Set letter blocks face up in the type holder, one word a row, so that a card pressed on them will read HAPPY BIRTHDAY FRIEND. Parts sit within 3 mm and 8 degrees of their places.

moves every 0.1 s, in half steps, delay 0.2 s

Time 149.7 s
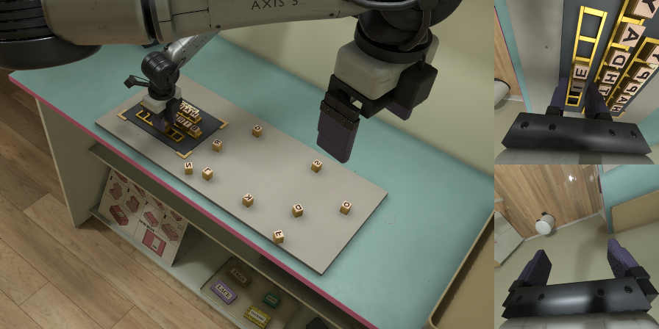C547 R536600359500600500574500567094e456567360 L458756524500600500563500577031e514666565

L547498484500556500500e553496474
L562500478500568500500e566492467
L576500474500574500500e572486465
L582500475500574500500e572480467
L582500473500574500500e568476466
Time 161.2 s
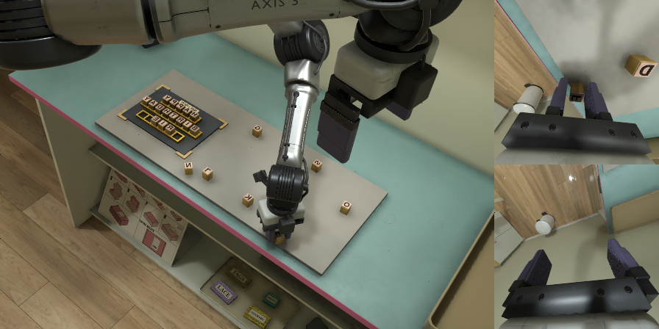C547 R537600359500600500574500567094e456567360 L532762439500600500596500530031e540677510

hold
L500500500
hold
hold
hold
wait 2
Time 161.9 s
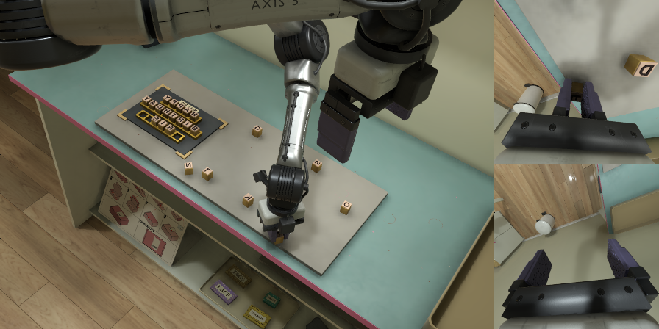C547 R537600359500600500574500567094e456567360 L532762439500600500596500530019e540677510

L500486500
L500470500
L499450504500504500500
L492442510500512500500
L479454524500528500500
L467476540500544502500
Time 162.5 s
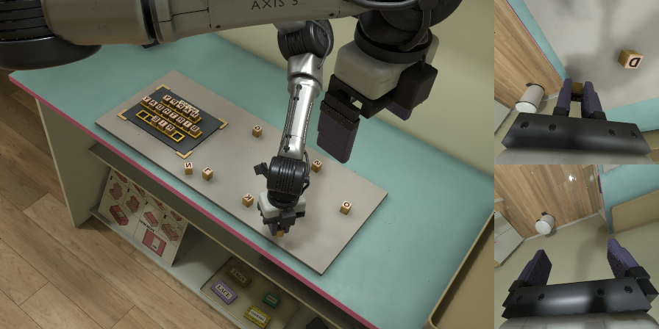C547 R537600359500600500574500567094e456567360 L531753440500600500597500526019e543674514

L451494558500560502500
L440500573500572500500e516476539
L430500582500576500500
L429500584500578500500
L425502587500578502500
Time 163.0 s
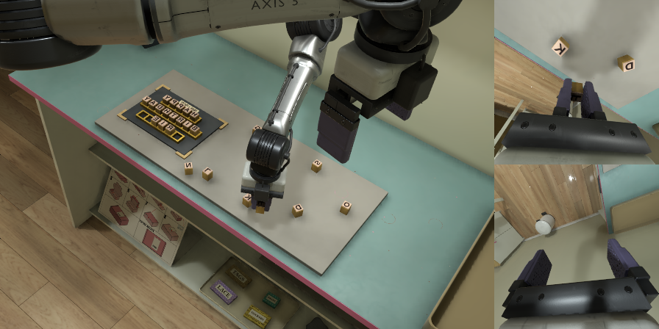C547 R537600359500600500574500567094e456567360 L516750458500600500593500464019e547668523

L426502589500578502500
L427500587500578500500
L427500587502578500500
L425500587502576500500
L427500587500576500500e493498514
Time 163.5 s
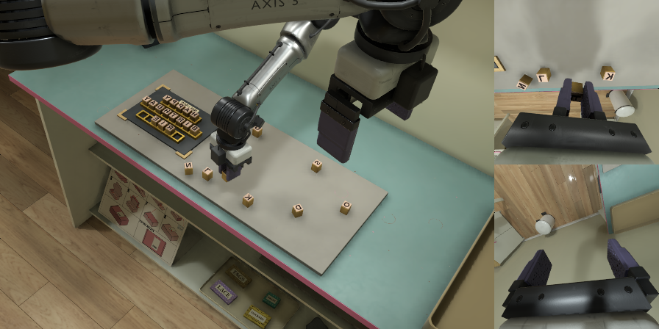C547 R537600359500600500574500567094e456567360 L498750479500600500552500414019e547665532

L427500587500576500500
L427500585500578500500
L427500585500578502500
L432500581500576500500
L444500570500568500500
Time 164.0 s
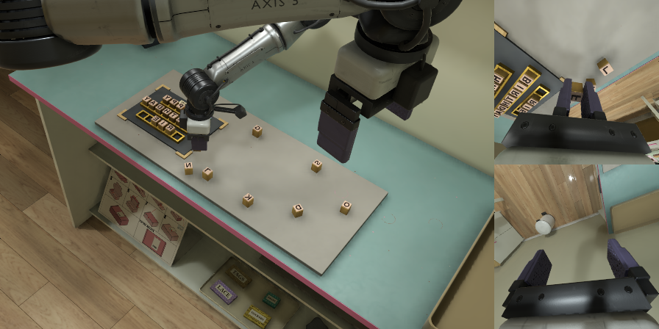C547 R536600359500600500574500567094e456567360 L479750502500600500483500401019e544666536

L450502556502560500500
L466508538502544500500e490518484
L481514521500526500500
L494526510500512500500
L497532505
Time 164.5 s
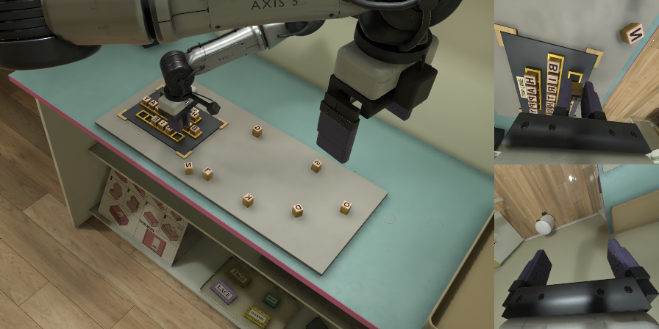C547 R536600359500600500574500567094e456567360 L468751515500600500440500420019e540671534

L498528500
L500520500
hold
hold
hold
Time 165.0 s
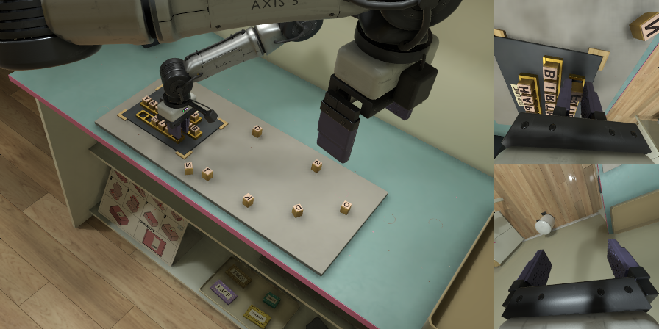C547 R537600359500600500574500567094e456567360 L468757516500600500438500421019e538673533

L502506500
L500514500
L500516500
L500516500
hold
L500504500
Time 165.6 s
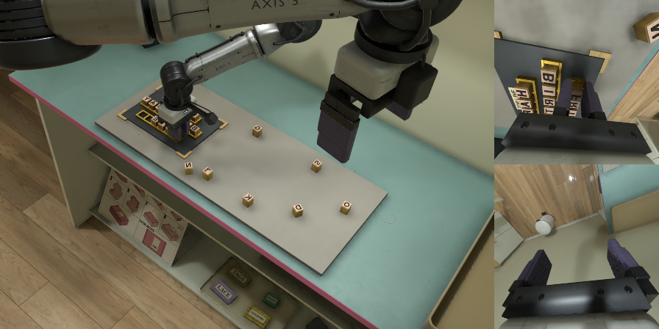C547 R537600359500600500574500567094e456567360 L468760516500600500438500421019e537674532

L500502500
hold
L500502500500500500512
hold
hold
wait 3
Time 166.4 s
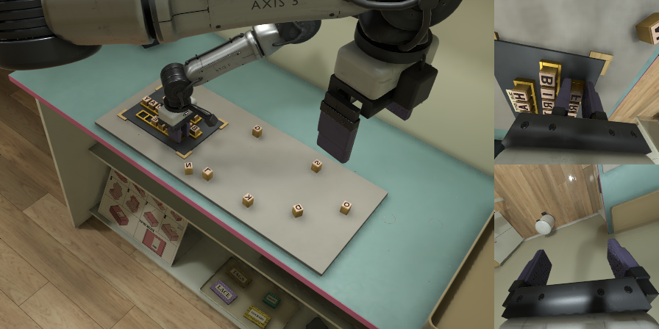C547 R537600359500600500574500567094e456567360 L468761516500600500438500421031e537674532

L500498500
L500486500
L500474498
L502466491500492500500
L505466480500482500500
L511476462500466500500
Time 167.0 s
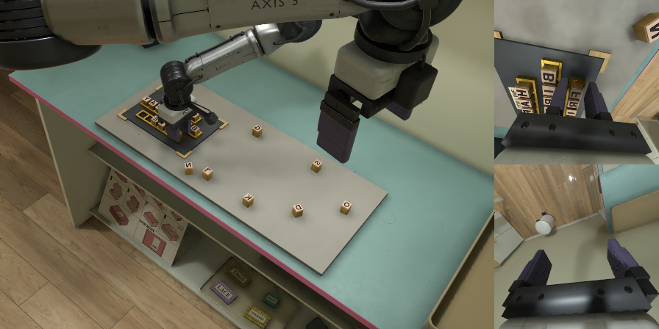C547 R537600359500600500574500567094e456567360 L468757515500600500439500421031e538672534

L515492445500450500500
L517500423500436500500
L521500414500430500500e496512483
L520500418500434500500
L518500433500442500500
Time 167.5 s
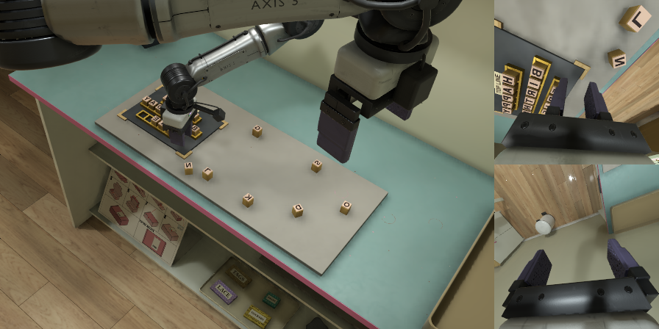C547 R537600359500600500574500567094e456567360 L472753499500600500483500401031e538673533

L512502458500458500500
L506506474500474500500
L503510487
L500510494
L502506500498500499500
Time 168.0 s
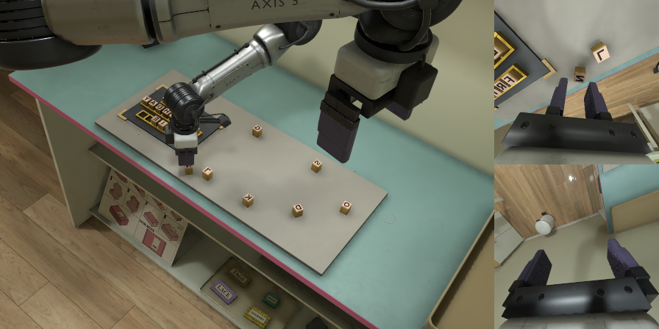C547 R537600359500600500574500567094e456567360 L475754488500600501517501401031e536675531

hold
L500500502500500500500
hold
hold
L500508500
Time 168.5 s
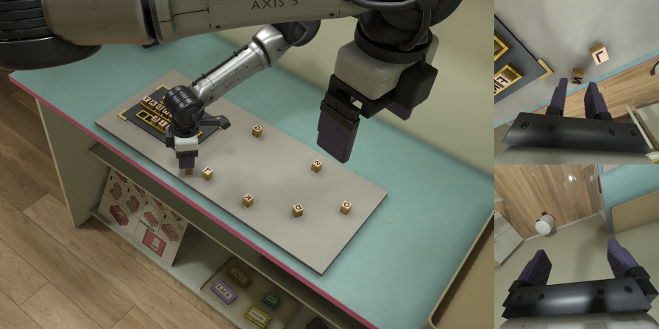C547 R537600359500600500574500567094e456567360 L475755488500600500517500402031e536675531

L498516500500498500500
L498526499
L498530499
L500524500
L500516502
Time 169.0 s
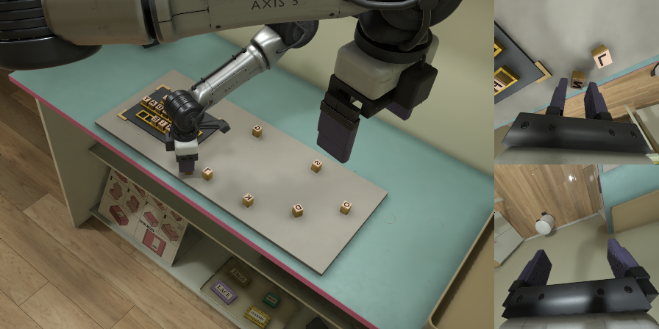C547 R537600359500600500574500567094e456567360 L474760488500600500518500402031e534677530

hold
hold
hold
L500500500500500500469
hold
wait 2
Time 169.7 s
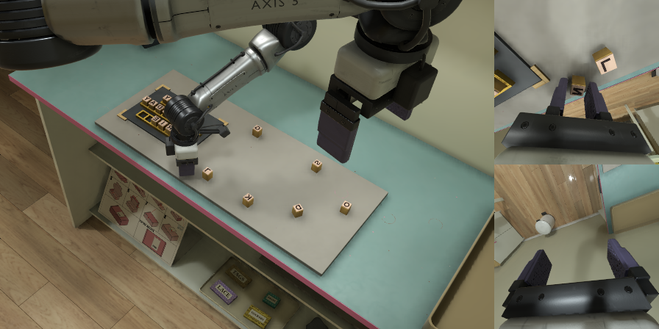C547 R537600359500600500574500567094e456567360 L475762488500600500518500402031e534677530

hold
hold
hold
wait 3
L500484500
L498466500
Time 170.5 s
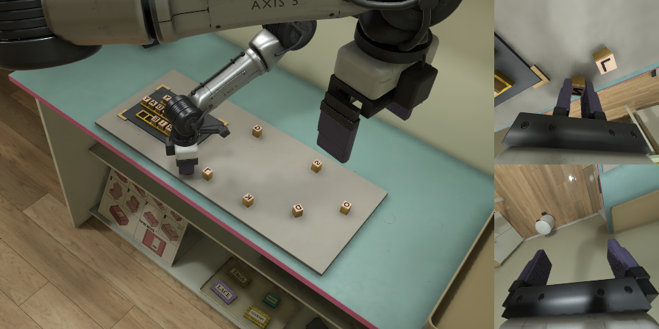C547 R537600359500600500574500567094e456567360 L474762488500600500518500402019e534677530

L496450509500504500500
L488442519500510500500
L474456542500522500500
L459480564500532500500e494496516
L440496590500546500500e484504517
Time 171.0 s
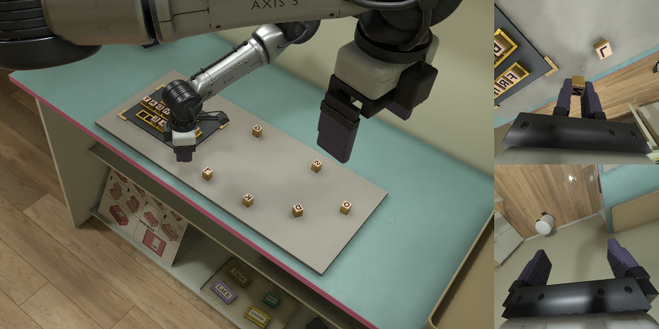C547 R537600359500600500574500567094e456567360 L472750492500600500510500401019e536674533

L430498605500558500500e474508519
L424500613500562500500e466512521
L426500612500562500500e461514518
L433500602500554500500e460516514
L444500587502544500500e462514514
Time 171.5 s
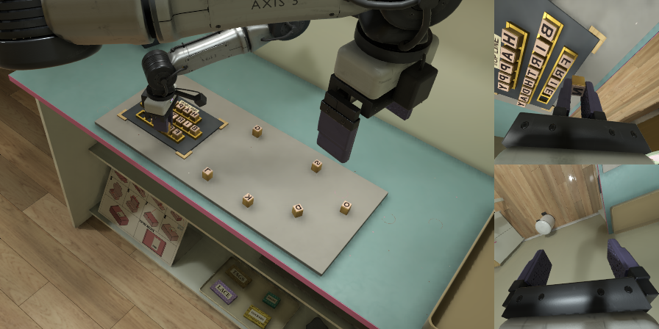C547 R537600359500600500574500567094e456567360 L452750522500600500456500410019e529676538

L462506559502532500500e468508519
L476514537500520500500e473502523
L490526517e481502513
L495532505e488506501
L500530498
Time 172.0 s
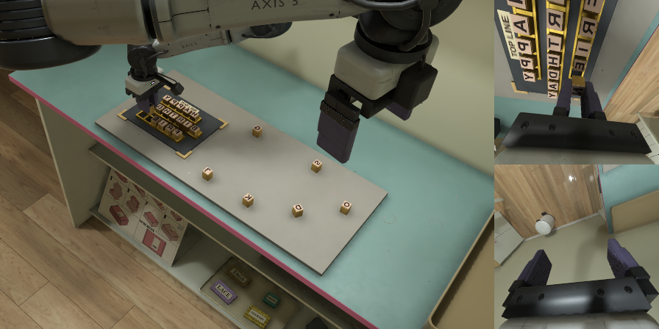C547 R537600359500600500574500567094e456567360 L445753534500600500438500421019e521678543

L500520500
hold
L500502500
hold
hold
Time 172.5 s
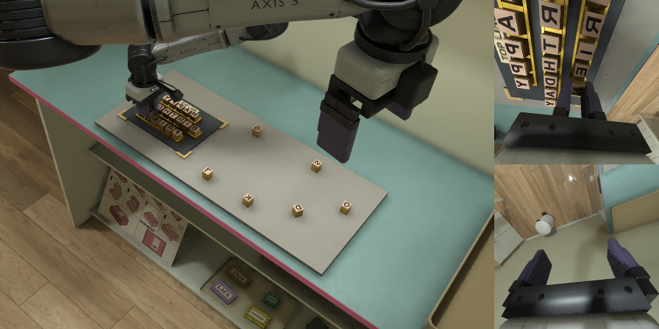C547 R537600359500600500574500567094e456567360 L445757534500600500439500421019e520679542

L500506500
L500514500
L500516500
L500514500
L500510500
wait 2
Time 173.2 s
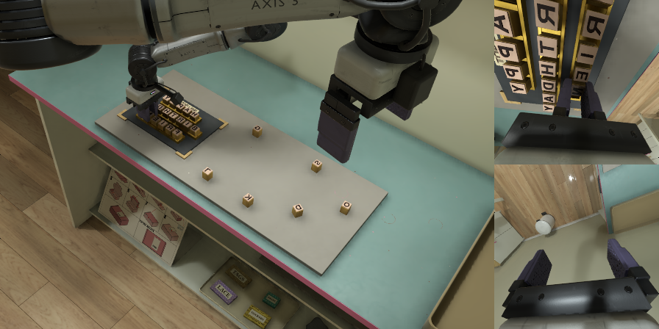C547 R537600359500600500574500567094e456567360 L445761534500600500439500421019e519680541

L500502500500500500512
hold
hold
hold
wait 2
L500492500
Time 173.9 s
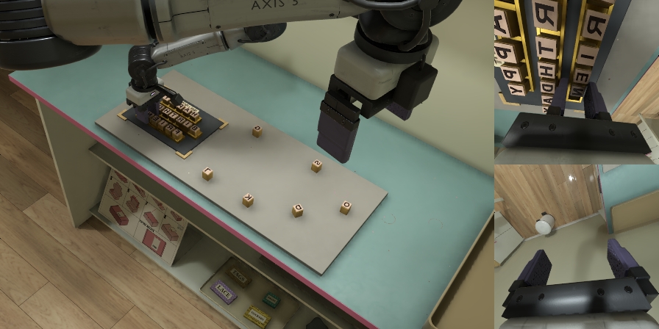C547 R537600359500600500574500567094e456567360 L445761534500600500439500421031e519680541

L500478500
L507466496
L517464487500498500500
L536472472500492500500
L558488454500488500500
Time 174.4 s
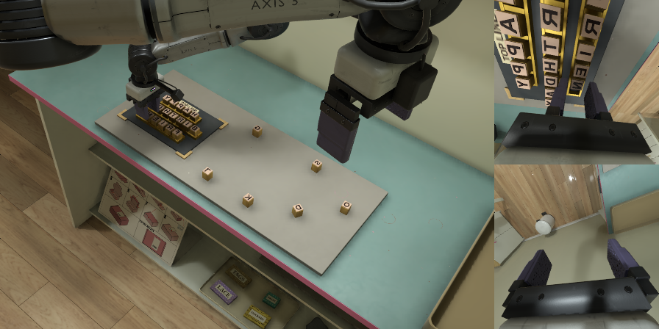C547 R537600359500600500574500567094e456567360 L446755533500600500439500421031e522678543

L579498438500482500500
L595500426500476500500e565468479
L602500422500472500500e567464479
L605500417500468500500e561462482
L605500419500464500500e554462486
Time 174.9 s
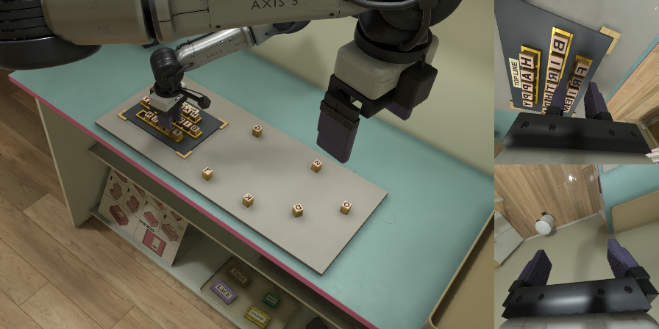C547 R537600359500600500574500567094e456567360 L470753514500600500457500410031e537671539

L605500419500460500500e550464485
L605502419500460500500e545468482
L603500420500460500500e540470479
L603500420500460500500
L605500419500460500500
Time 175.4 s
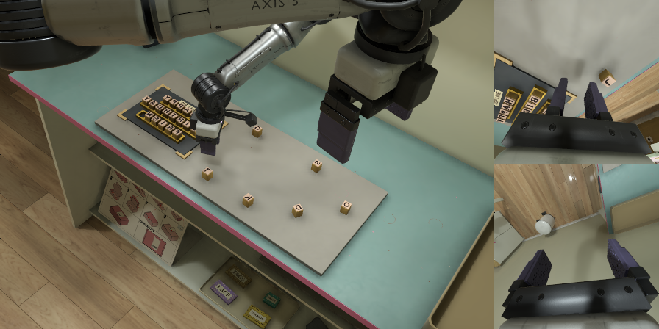C547 R537600359500600500574500567094e456567360 L498753492500600500492500400031e550661535

L605500419500460498500
L605500419500462498500
L605500419500466500500
L605500417500470500500
L596500426500476500500
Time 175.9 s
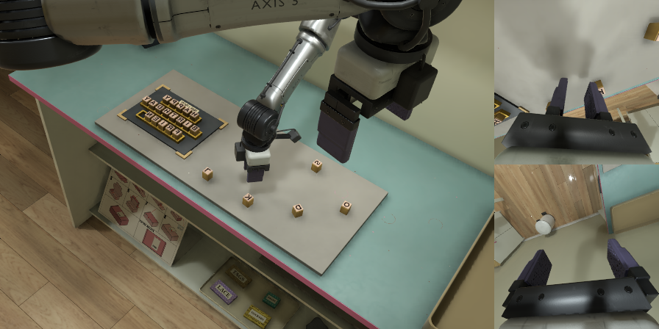C547 R537600359500600500574500567094e456567360 L523753473500600500524500403031e557656527

L584500435498482500500
L566500450500486500500
L543504466500490498500e507498471
L522506482
L509510494
